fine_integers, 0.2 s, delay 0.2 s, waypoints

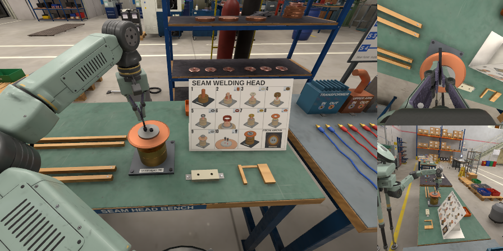R 718 136 202, 0 -1 -100, 36 -93 1, 5. Base. Head -4 40. Camera 241 -5 538, 76 -5 -64, -6 -100 0
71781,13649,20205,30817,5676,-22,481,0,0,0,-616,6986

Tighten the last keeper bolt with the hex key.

72003,11964,20208,31366,-1034,-22,0,-70,7,0,-644,6990
